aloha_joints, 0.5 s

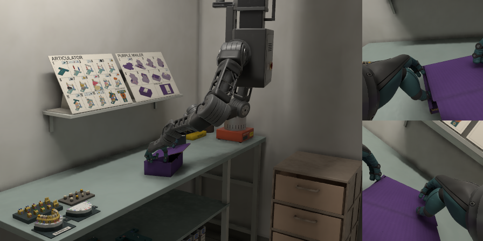R joints 8 9 -61 101 150 77 -109, 401 51 125, 14 5 -99, 99 -10 14, 25, tips 15 26 124, 24 67 125, 6 67 125, -10 40 66. L joints -1 55 -45 112 7 -37 83, 407 207 90, 3 -40 -92, -98 -18 4, 52, tips 14 -13 124, 24 -80 125, 6 -80 126, -10 -41 66. Torso joints 587. Base. Camera -300 1972 671, 31 -93 -20, -95 -32 0
[-0.019, 0.954, -0.777, 1.955, 0.130, -0.651, 1.449, 0.54, 0.014, -0.013, 0.124, 0.024, -0.080, 0.125, 0.006, -0.080, 0.126, -0.010, -0.041, 0.066, 0.139, 0.156, -1.069, 1.761, 2.626, 1.347, -1.896, 0.26, 0.015, 0.026, 0.124, 0.024, 0.067, 0.125, 0.006, 0.067, 0.125, -0.010, 0.040, 0.066, 0.587, 0.000, 0.000, 0.000]

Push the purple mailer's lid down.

[-0.018, 0.932, -0.781, 1.948, 0.117, -0.660, 1.447, 0.54, 0.016, -0.013, 0.124, 0.024, -0.080, 0.125, 0.006, -0.081, 0.126, -0.010, -0.041, 0.066, 0.139, 0.156, -1.070, 1.760, 2.624, 1.346, -1.894, 0.27, 0.016, 0.026, 0.124, 0.023, 0.067, 0.125, 0.006, 0.067, 0.125, -0.010, 0.040, 0.066, 0.587, 0.000, 0.000, 0.000]
